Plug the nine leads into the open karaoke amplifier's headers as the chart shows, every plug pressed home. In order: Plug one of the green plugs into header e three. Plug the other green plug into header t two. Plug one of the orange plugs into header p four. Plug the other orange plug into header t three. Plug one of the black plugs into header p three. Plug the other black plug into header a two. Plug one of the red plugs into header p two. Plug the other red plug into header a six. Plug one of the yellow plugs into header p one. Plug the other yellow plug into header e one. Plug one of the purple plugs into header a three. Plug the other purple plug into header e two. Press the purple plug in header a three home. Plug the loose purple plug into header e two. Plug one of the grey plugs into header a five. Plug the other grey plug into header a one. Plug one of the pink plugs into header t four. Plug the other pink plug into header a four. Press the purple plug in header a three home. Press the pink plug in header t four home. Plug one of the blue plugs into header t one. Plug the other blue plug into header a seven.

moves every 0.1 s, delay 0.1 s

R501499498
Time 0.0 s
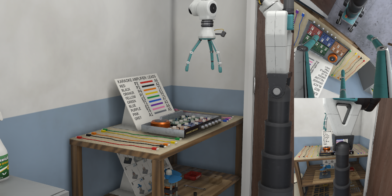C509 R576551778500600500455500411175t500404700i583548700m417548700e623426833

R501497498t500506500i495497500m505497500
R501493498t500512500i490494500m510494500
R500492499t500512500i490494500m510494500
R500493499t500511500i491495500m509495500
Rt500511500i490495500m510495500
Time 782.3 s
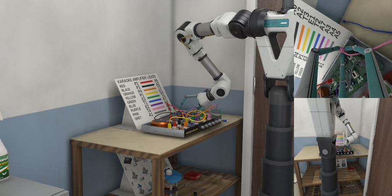C509 R552619866427549548541587473018t500481700i513505698m488504697e558506834

hold
Rt500504499m499501501
Rt500505499
R501500499t500506498
Rt500507498
hold
Rt500507498
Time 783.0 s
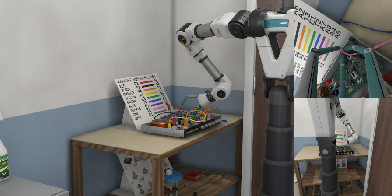C509 R552620866426547549539588474019t500481700i513504698m488505698e559508835

Rt500502499i497502501m503501501
Rt500501499
Rt500501500i497501501m503500501
Rt500501500i497499501m504498501
Rt500501500i497498500m504498500
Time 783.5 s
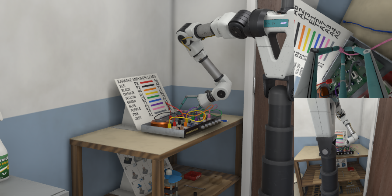C509 R552620866427548548540588474017t500479700i511506699m490506699e559508835

Ri496497500m505497500
Ri495497500m505497500
Rm505497500
Ri495498500m505496499
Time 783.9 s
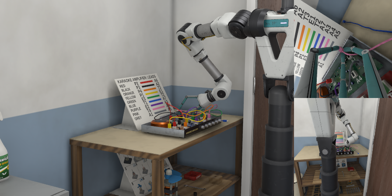C509 R553620866427548548540588474012t500478700i506503700m494504700e559508835

Ri495497499m506496499
Ri494497499m506496499
Ri494497499
R499499500t500505499i495497498m506496497
Rt500509497i489494495m512493494
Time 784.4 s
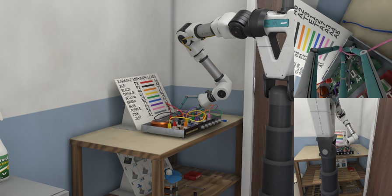C509 R553620866427548548540588473009t500478700i505502701m495503701e559508835

R499498500t500510497i488494494
R499496500
R499494500
R499492500
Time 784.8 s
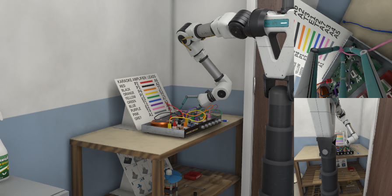C509 R553620866427548548540588473006t500481699i504502700m496502700e559508835

R500490499m512493495
R500487499t500508498i487493495m513492494
R500484499t500509498i486493494m515492494
R501482498t500509497m515492493
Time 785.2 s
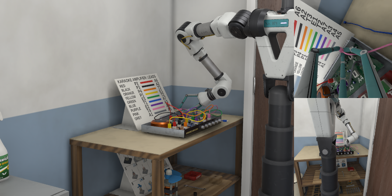C509 R553617866427548548540588473005t500482699i504502700m496502700e558506834

R502484498
R501489498
R501494499i485493494
hold
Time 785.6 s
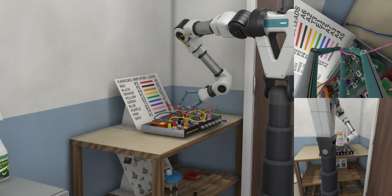C509 R553612866427548548540588474005t500482699i504501700m496501700e556503833

hold
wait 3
R501490499501499496500t500511497i483491492m517491492
R500482499502498490500i482491492m518490492
R500473499503497481500t500512497
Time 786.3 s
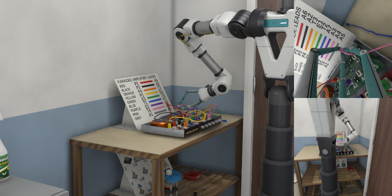C509 R553612866427548548540588474005t500482699i504501700m496501700e556502833

R500471497504495474500
R502471495505493469500
R503473493507490467500m518490491
R505476491507487466500
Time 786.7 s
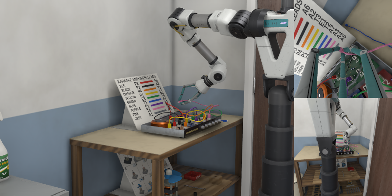C509 R554605866438563547562576479005t500482699i504501700m497501700e546486823

R506479490507484466500
R506481489507482466500e478461446
R507483488506481467500
R507484488505480468500
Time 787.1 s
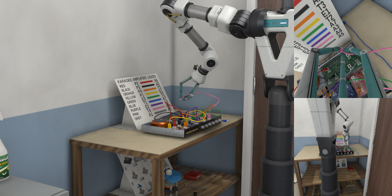C509 R557599863458579544588548497005t500482699i504501700m497501700e536471806

R507485489504478469500
R506485489504476470500
R506486489503475471500
R506487489502474472500
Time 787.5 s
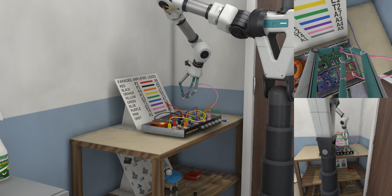C509 R560595859478589540597515521005t500482699i504501700m497501700e531463790

R506488489501472474500
R505489490500471475500
R505490490499470477500
R505491491499473479500
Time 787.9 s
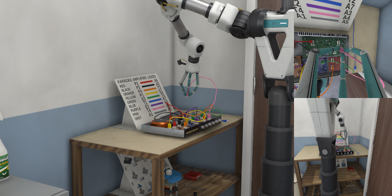C509 R562591855493593537586487550005t500482699i504501700m497501700e528460777

R504493492499477483500
R504497494499483487500
R504500495499488491500
R503502497499493495500
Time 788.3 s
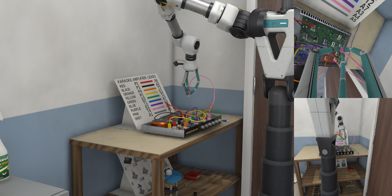C509 R563589852502594535564471571005t500482699i504501700m497501700e527461770

R503501499
hold
hold
hold
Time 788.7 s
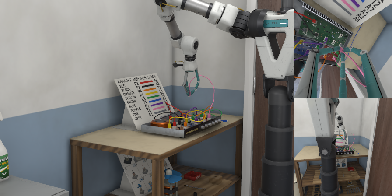C509 R564590851504594535558469575005t500482699i504501700m497501700e526462769

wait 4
R503499500
hold
hold
hold
R502508502498499502500
R500517504495499503500
R497527507
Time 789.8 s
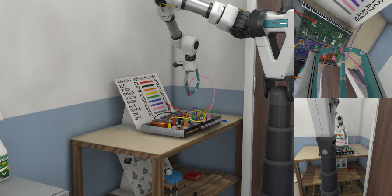C509 R564590852504594534558470576005t500482699i504501700m497501700e526462770

R494534507
R493537506
R494538504
R498534502
